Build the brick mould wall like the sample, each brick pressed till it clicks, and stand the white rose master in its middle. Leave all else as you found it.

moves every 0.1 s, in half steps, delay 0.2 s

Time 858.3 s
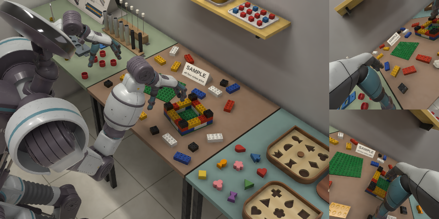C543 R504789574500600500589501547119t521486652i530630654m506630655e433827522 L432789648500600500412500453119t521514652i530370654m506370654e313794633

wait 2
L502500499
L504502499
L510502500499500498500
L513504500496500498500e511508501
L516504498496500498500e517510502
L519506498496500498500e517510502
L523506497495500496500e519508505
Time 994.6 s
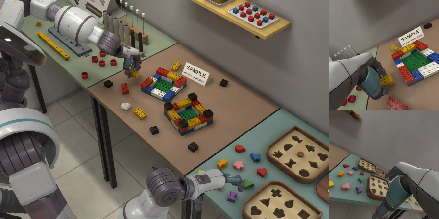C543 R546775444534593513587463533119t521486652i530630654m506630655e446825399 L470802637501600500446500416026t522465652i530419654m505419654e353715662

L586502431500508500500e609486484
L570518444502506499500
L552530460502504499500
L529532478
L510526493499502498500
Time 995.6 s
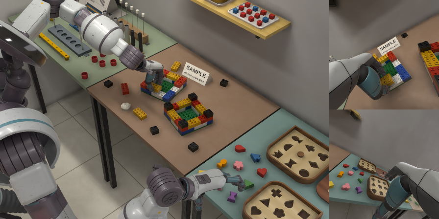C543 R546775444534593513587463533119t521486652i530630654m506630655e446825399 L492808620501600500441501420026t521465652i530419654m505419654e382716657

L491510505498506501500
L490508503
L496504501
L500504500
L504506502e506494498
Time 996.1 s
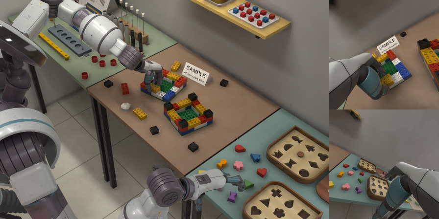C543 R546775445534593513587463533119t521486652i530630654m506630655e446825399 L490810621500600499439500421026t521465652i530419654m505419654e380717658

L501512502
L500522500
L500534500
L498542501
L498538501
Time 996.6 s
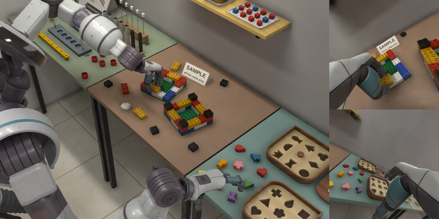C543 R545775444534593513587463533119t521486652i530630654m506630655e446825399 L491811621501600500439500421025t521465652i530420654m505420654e381717658

L498538501
L498538501500500503500
hold
L498536501t502480495i500512497m501507498
L498522501t501493499i500504500m500502500
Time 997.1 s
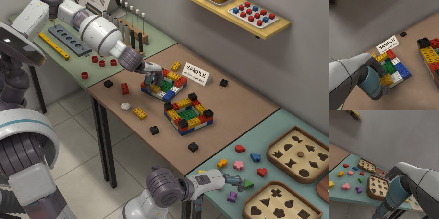C543 R545775444534593513587463533119t521486652i530630654m506630655e446825399 L491811621501600500439501421025t521466652i530420653m505420653e381718658

L498508501t500501500i500499500m499500500
L500506500m499500500
L500504500t500501500m500499500
L499500498i500499500
L499496498t500502500i500497500m501497500e502490499
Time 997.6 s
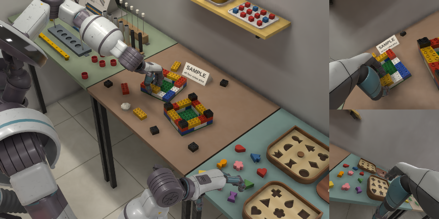C543 R546775444534593513587463533119t521486652i530630654m506630655e446825399 L491812621500600500439500421029t521468652i530418654m505419654e381718658

L498486501t500503500i500496500m500496500
L495472504500504500500
L476462505500514500500m500496500
L456458508502526499500t500502500i500498500
L440470513500534497500t500502501i500498501e398496515
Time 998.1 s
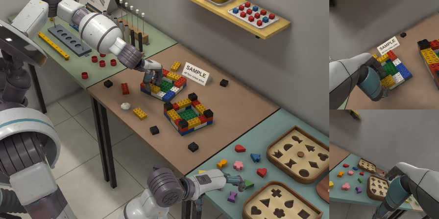C543 R546775444534593513587463533119t521486652i530630654m506630655e445825399 L489806621500600500435500424037t521471652i530414654m505414654e376715659

L433486514500538497500e384502513
L431498515500538497500m500499501e379510510
L433504514500538497500e380520504
L434502516500540497500e384524496
L434506516500540497500e384526490
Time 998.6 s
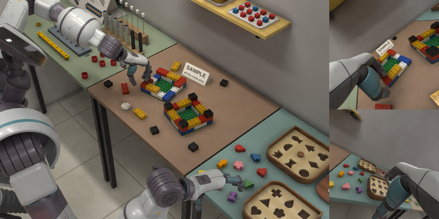C543 R546775444534593513587463533119t521486652i530630654m506630655e446825399 L472802625503600501414503450041t521473653i530412655m505411655e347716662

L437520516500536497500e396528489
L445530514500532497500
L465536510500522500500
L484534505
L496520501498502501500e496512498
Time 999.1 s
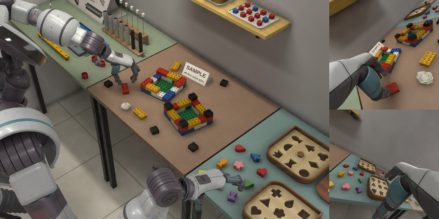C543 R546775444534593513587463533119t521486652i530630654m506630655e445825399 L458806628506600502403506477041t521473653i530412655m505411655e325722659

Le497508500
hold
hold
L500510500
L500520500
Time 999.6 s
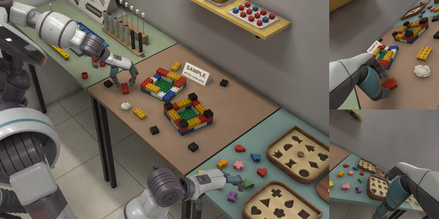C543 R546775444534593513587463533119t521486652i530630654m506630655e446825399 L456810629505600501402505479041t521473653i530412655m505411655e322724659

L500524500
L500522500t501497500i500502500m500503500
L500518500t501494500i500506500m500506500
L500512500t500491500i500509500m500509500
L500506500t500489500i500510500m500510500
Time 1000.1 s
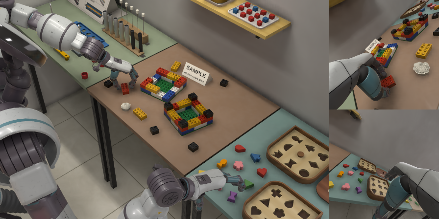C543 R546775444534593513587463533119t521486652i530630654m506630655e446825399 L456815629505600501402505479036t521470653i530414655m505414655e324725659

Lt500494500i500502500m500506500
Lt501491497i500506498m501503498
L500504500t502481493i499512495m501506496
L500504500t503472490i499518494m501509495
hold
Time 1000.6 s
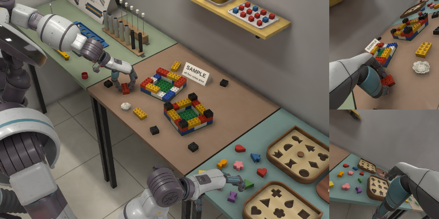C543 R546775444534593513587463533119t521486652i530630654m506630655e446825399 L456816629505600501402505479027t521466654i530419655m506418655e324725659

L500498500m500509497
L500488500i500518495
L502472499
L508446497502498499500
L518428491500492500500
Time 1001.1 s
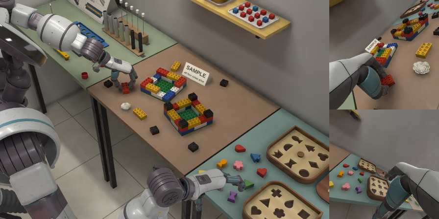C543 R546775445534593513587463533119t521486652i530630654m506630655e446825399 L457813629505600501402505479026t522465653i530420655m505419654e323725659

L547436482500480500500
L574460471500468500500e607468518
L591482468500462500500e641466516
L596492467500460500500
L592498465501460502500
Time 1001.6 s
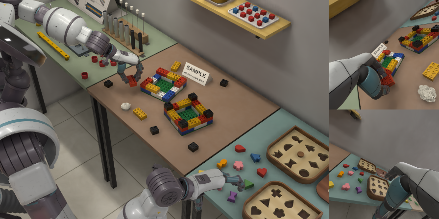C543 R546775444534593513587463533119t521486652i530630654m506630655e446825399 L468800624505600501408506462026t522465653i530420655m505419654e334721661

L590498466503460500500
L590500466502460499500e651486477
L590506466502460499500
L582518469502464499500
L569534475502470499500
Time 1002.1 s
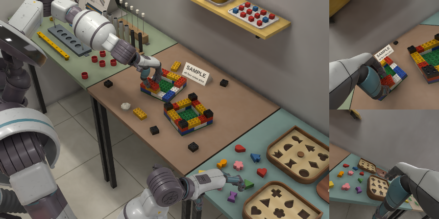C543 R546775444534593513587463533119t521486652i530630654m506630655e446825399 L494800615504600503430505429026t522465653i530420655m505419654e380715658

L542538486503482500500e570516476
L516532495e531510488
Re500500500 L502518499502498499500e509506495
hold
hold
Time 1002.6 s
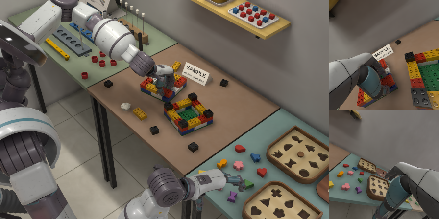C543 R546775444534593513587463533119t521486652i530630654m506630655e445825399 L504808611504600505441506419026t522465653i530420655m505419654e396719652

hold
hold
hold
L495502504497500500500
L492506506
L492506503
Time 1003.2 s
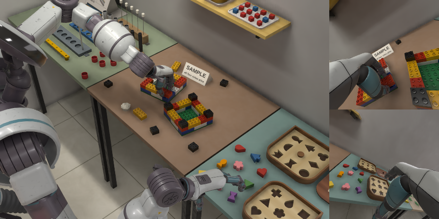C543 R546775444534593513587463533119t521486652i530630654m506630655e446825399 L504808611504600505441506419026t522465653i530420655m505419654e396719653

L497506500
L500504500
L501506502
L501514502
L500522500
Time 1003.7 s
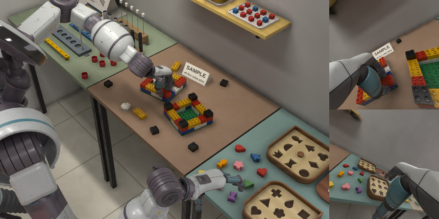C543 R546775444534593513587463533119t521486652i530630654m506630655e446825399 L503809612504600504441505419026t521465653i530420655m505419654e395720653

L500534500
L501544502
L498540501
hold
hold
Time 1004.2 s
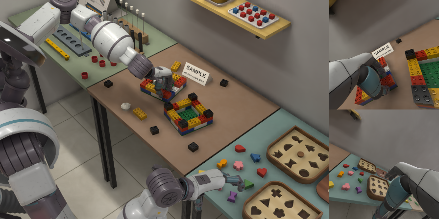C543 R545775444534593513587463533119t521486652i530630654m506630655e445825399 L503810611506600504442507419026t521466653i530420654m505419654e395722653

L500522503t502479494i500513496m501507498e506496498
Re503500500 L500508503t501493499i500504499m500502500
L500504500t500501500i500499500m499500500
L500504500m500499500
L500502500i500499500
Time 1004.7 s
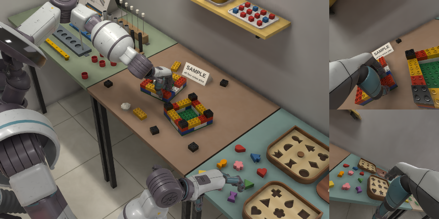C543 R546775444534593513587463533119t521486652i530630654m506630655e446826399 L503810611505600504441506419026t521466653i530420654m506419654e395720653

L500498500t500500499i500499500m500499500
L500490500t500502500i500497500m500497500
L496478498t500506500i500493500m500493500
L485462487498504501500t500506501
L470458470498510501500t500503500i500496500m500496500
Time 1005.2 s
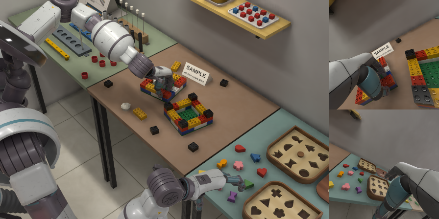C543 R546775444534593513587463533119t521486652i530630654m506630655e446825399 L503809612504600504441505419033t521469653i530416655m505416654e395719653

L450474448500516503500
L432498428498520504500t500499500e476496508
L424516420496522505500e478502507
Re500498500 L425522422496522505500e482506506
L433524433498520504500e490512503
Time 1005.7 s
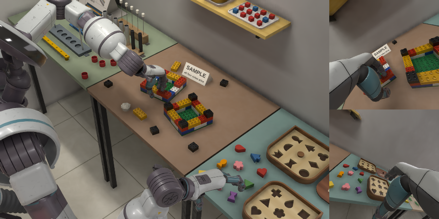C543 R546775444534593513587463533119t521486652i530630654m506630655e446825399 L493802601503600503433504426042t521473653i530411655m505411654e389717655

Re506506498 L445528444496516505500e492514503
L469518463497512502500
L481526482
L496510495
hold
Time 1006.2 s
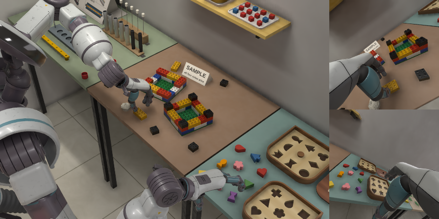C543 R546775444534593513587463533119t521486652i530630654m506630654e446825399 L476809585500600500421500438041t521473653i530411655m505411654e387720656

hold
hold
L500510500500502500500
L499520498
L499526498
L500526500t500499500i500502500m500502500
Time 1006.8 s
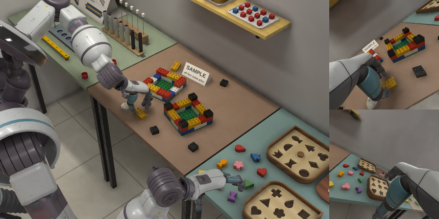C543 R546775444534593513587463533119t521486652i530630654m506630654e446825399 L476810584500600500421500439041t521473653i530411655m505411654e387720656

L501522502t500495500i500505500m500505500e506506498
L500514500t500492500i500508500m500508500
L500506500t500490500i500510500m500510500
Lt500490500i500510500m500510500
Lt501493498i500505498m501501499
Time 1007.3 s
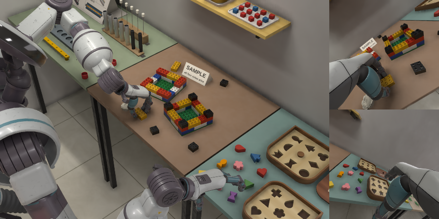C543 R546775444534593513587463533119t521486652i530630654m506630654e446825399 L476816584500600500421500439033t521468653i530416655m505415654e388723656

Lt502482494i500510496m501503497
Lt503473490i499515494m501506496
hold
L500498500t503474492i499518495m500510497
L500490500
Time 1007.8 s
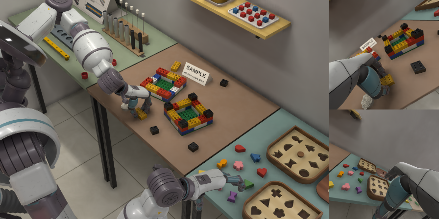C543 R546775444534593513587463533119t521486652i530630654m506630654e446825399 L476816584500600500421500439026t521465652i530419654m506418654e388723656

L500476500i500519494
L501454502500502500500
L503438508500506500500e480462503
L508438527502518499500
L512454549503530500500
